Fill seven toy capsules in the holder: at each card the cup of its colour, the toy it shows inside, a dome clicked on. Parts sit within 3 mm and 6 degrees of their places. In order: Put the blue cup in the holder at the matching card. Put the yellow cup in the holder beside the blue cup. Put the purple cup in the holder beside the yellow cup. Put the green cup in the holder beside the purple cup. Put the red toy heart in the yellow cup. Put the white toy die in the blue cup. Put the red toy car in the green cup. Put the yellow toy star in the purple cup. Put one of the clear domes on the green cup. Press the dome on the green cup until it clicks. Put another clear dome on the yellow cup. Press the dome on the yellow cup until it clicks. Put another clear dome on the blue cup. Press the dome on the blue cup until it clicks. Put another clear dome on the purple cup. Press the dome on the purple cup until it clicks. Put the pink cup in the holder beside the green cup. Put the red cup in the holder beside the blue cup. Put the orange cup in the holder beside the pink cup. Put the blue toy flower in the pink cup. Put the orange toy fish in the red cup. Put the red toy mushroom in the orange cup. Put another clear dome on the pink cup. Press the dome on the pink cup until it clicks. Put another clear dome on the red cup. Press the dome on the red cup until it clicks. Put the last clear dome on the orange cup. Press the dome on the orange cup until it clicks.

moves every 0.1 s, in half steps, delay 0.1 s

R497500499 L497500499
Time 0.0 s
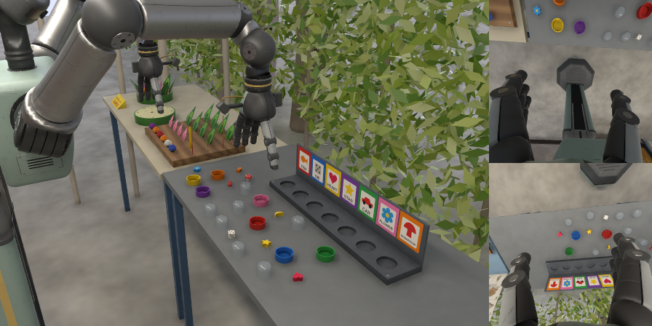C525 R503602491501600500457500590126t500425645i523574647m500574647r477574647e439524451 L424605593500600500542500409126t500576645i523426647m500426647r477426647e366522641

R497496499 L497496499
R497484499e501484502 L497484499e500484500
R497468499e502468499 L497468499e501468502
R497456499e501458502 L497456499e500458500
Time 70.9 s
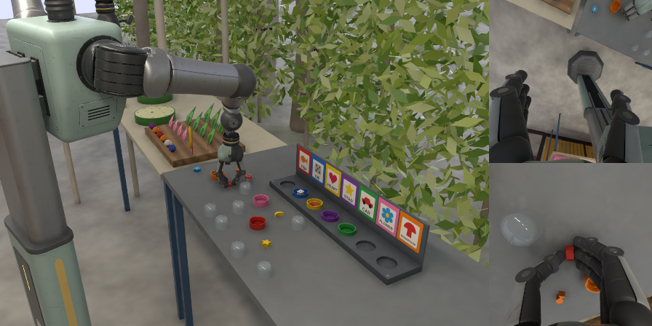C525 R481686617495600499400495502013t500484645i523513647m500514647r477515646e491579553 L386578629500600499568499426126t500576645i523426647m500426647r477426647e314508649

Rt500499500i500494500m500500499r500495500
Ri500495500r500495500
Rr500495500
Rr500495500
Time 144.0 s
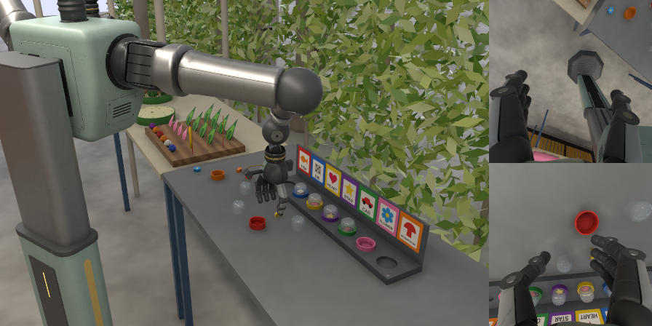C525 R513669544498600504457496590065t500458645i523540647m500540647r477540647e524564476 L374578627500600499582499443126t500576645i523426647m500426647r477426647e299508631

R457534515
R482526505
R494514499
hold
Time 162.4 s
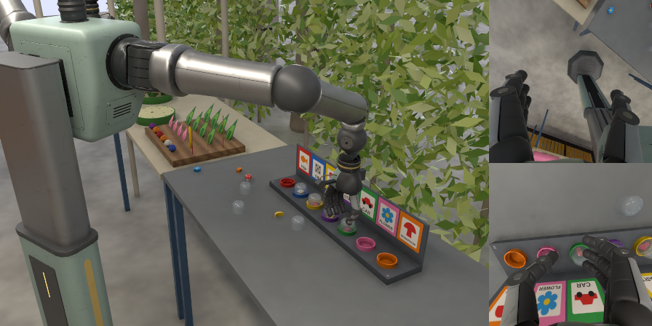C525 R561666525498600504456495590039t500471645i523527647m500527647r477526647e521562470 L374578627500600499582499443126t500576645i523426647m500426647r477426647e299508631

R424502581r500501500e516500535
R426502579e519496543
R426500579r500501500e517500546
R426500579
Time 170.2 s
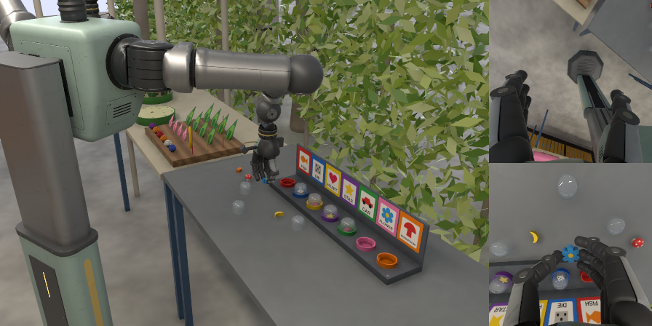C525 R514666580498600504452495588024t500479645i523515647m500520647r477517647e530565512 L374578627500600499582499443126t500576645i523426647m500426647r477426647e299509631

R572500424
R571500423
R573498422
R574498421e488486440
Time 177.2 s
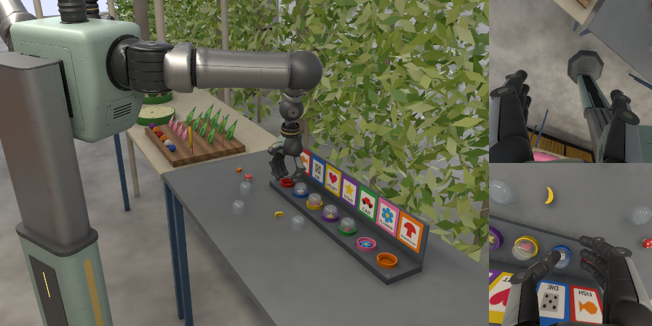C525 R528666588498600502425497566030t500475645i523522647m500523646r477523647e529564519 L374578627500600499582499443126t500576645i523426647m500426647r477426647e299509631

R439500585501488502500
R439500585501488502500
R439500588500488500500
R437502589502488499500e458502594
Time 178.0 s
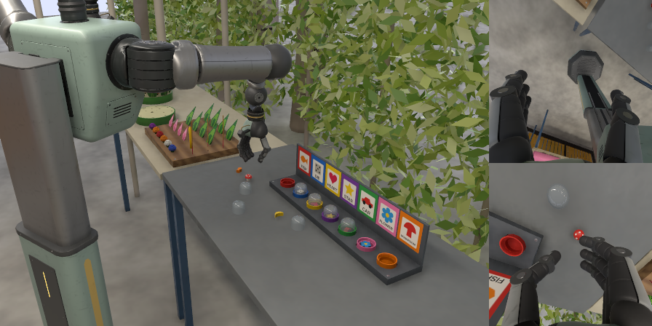C525 R502666627497600501414497551030t500475645i523522647m500523646r477523647e514568559 L374578627500600499582499443126t500576645i523426647m500426647r477426647e299509631

R447528572502490499500
R457534558500492500500
R476534533502494499500
R489526512502496499500
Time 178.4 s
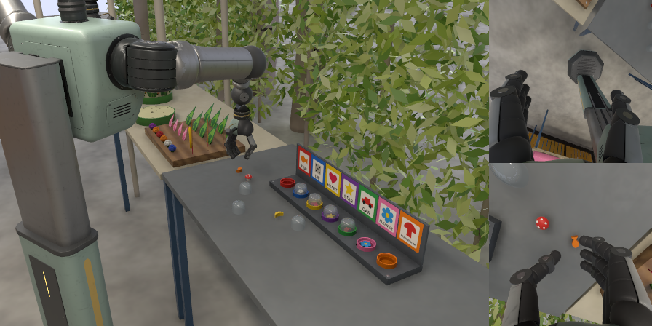C525 R491672644497600501410497544030t500475645i523522647m500523646r477523647e497572575 L374578628500600499582499443126t500576645i523426647m500426647r477426647e299509631

R500516500
hold
hold
hold
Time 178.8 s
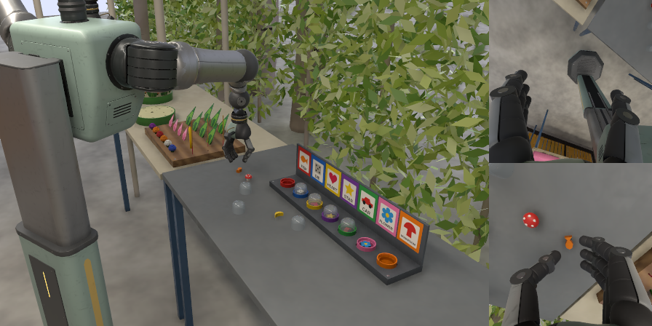C525 R489676646497600501410497543030t500475645i523522647m500523646r477523647e494575578 L374578627500600499582499443126t500576645i523426647m500426647r477426647e299509631

hold
hold
R502500496
hold
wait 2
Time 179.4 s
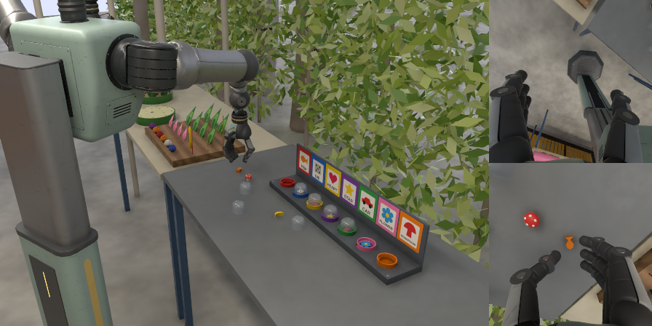C525 R490676645497600501410497543030t500475645i523522647m500523646r477523647e494575577 L374578627500600499582499443126t500576645i523426647m500426647r477426647e299509631

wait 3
R499508498500498500500t500504500i500496500m500497500r500496500
R499520498500496500500t500505500i500495500m500495500r500495500
R499530498500496500500t500505500i500495500r500495500
R498534497500496500500t500505500i500496500m500495500r500496500
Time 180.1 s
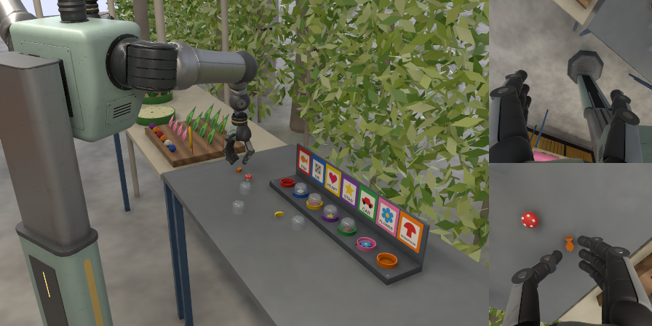C525 R490679646497600501409497541024t500478645i523519647m500520646r477519647e493576578 L374578627500600499582499443126t500576645i523426647m500426647r477426647e299509631

R498528497t500502500i500499500m500499500r500499500
R501518497t500505498i500497499m500498499r500497499
Rt500501500i500499500m500501500r500499500
R499502498t500503499i500498500m500499500r500498500
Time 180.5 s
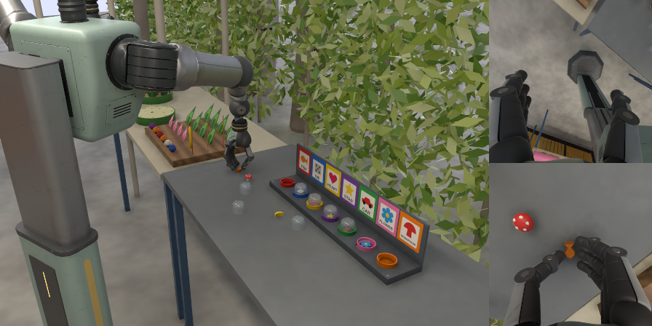C525 R490684645497600501408497540017t500482644i523516646m500517646r477516646e490580579 L374578627500600499582499443126t500576645i523426647m500426647r477426647e299509631

Rt500500501m500500501r500500501
Rt500503500i500496500m500496500r500496500
Rt500504501i500495500m500496500r500495500
Ri500495500m500495500r500494500
Rt500504500i500495500m500496500r500495500
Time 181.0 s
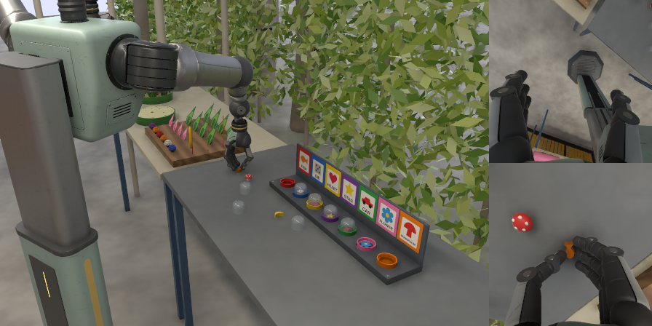C525 R489684646497600501408497540011t500485645i523512647m500514646r477513647e490580579 L374578627500600499582499443126t500576645i523426647m500426647r477426647e299509631

Rt500505500i500495500m500495500r500495500
Rt500505500i500495500m500495500r500494500
Rt500505500i500495500m500495500
Rt500505500m500495500
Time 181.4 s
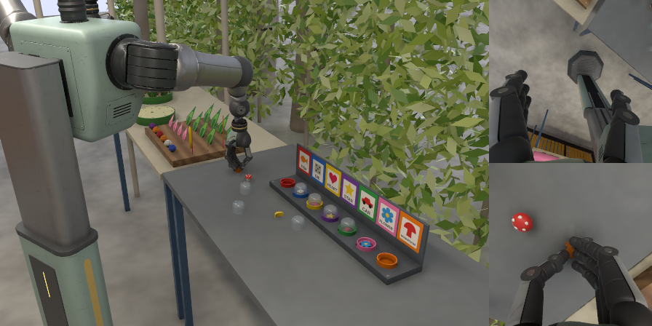C525 R489684646497600501408497540003t500490645i523507647m500510647r477507647e490580579 L374578627500600499582499443126t500576645i523426647m500426647r477426647e299509631

Rt500501500i500499500m500499500
Rt500504498i500498499m500498499r500497499
Rt500505498i500498499m500497499
hold
Rt500504498
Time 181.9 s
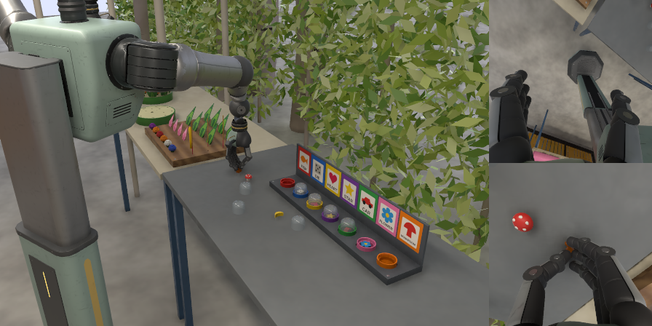C525 R490684646497600501408497540000t500492645i523503646m500509647r477503646e490580579 L374578627500600499582499443126t500576645i523426647m500426647r477426647e299509631

hold
hold
R501486497
R502466496
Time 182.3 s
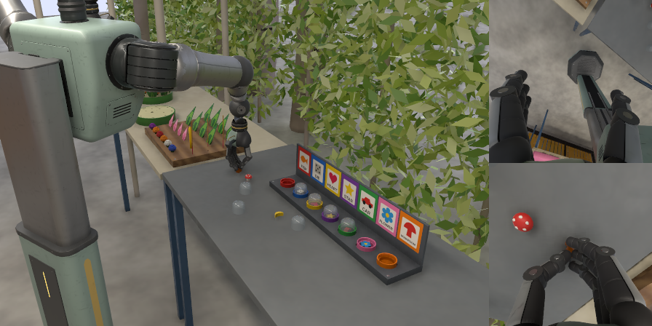C525 R489684646497600501408497540000t500493645i523503646m500509647r477502646e490580579 L374578627500600499582499443126t500576645i523426647m500426647r477426647e299509631

R514440488500506500500e536458482
R526424475500514500500e555448467
R548428457500518500500
R566448443500520500500
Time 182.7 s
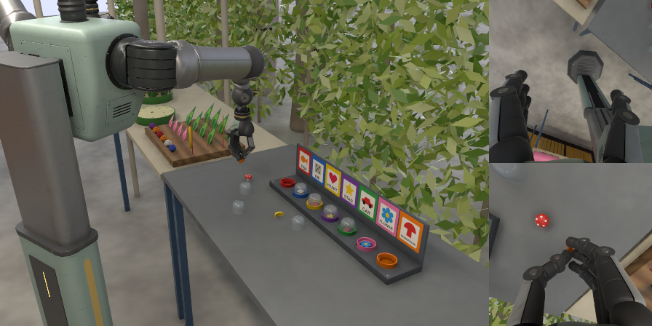C525 R493670642498600501411497546000t500493644i523503646m500510648r477502646e498572575 L374578628500600499582499443126t500576645i523426647m500426647r477426647e299509631

R576468434500522500500
R579484432500522500500
R580494429498520501500
R578502430498520501500
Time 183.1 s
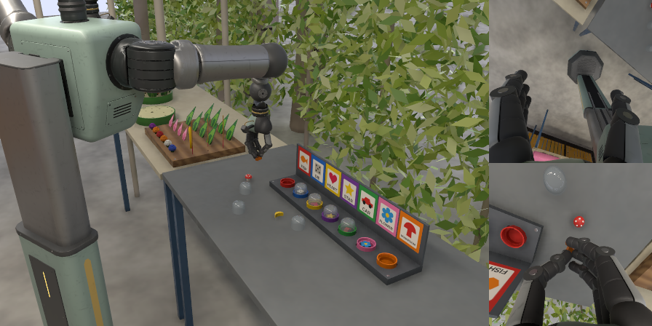C525 R510664628498600502420497560000t500493644i523503646m500510648r477502646e513567560 L374578627500600499582499443126t500576645i523426647m500426647r477426647e299509631

R580510429500522500500e538498435
R577518431500520500500e531500438
R566530441500518500500e521510452
R551540454500516500500
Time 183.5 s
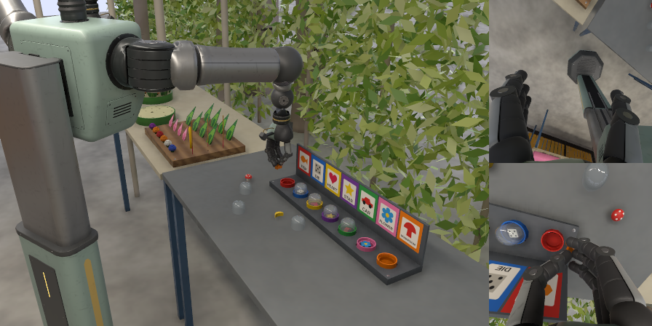C525 R527667613498600502430497571000t500493644i523503646m500510648r477502646e522567545 L374578627500600499582499443126t500576645i523426647m500426647r477426647e299509631

R531536471499512498500
R513528487499508498500
R502516496
hold
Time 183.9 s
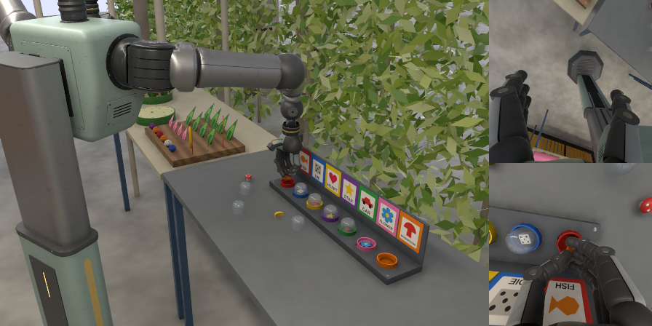C525 R533674608498600502436497577000t500493644i523503646m500510648r477502646e523571541 L374578627500600499582499443126t500576645i523426647m500426647r477426647e299509631

hold
hold
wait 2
R496500501
hold
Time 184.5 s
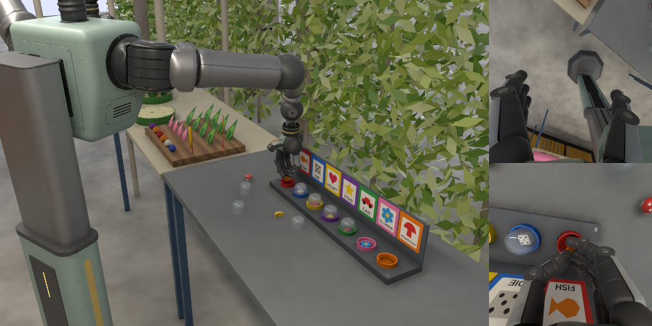C525 R533674608498600502436497577000t500493644i523503646m500510648r477502646e523571541 L374578627500600499582499443126t500576645i523426647m500426647r477426647e299509631

hold
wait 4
R499508498
R498516497
R498520497
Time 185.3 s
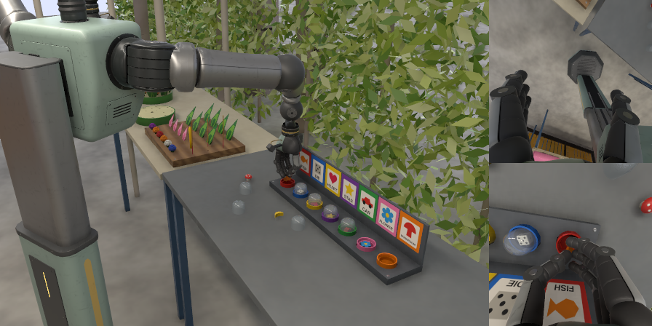C525 R533675608498600502436497577000t500493644i523503646m500510648r477502646e523572542 L374578627500600499582499443126t500576645i523426647m500426647r477426647e299509631

R499516498m500496498
Rt500500499i500503500m500498498r500503500
Rt500495500i500508500m500502498r500508500
R499500498t500491501i500512501m500505500r500512501
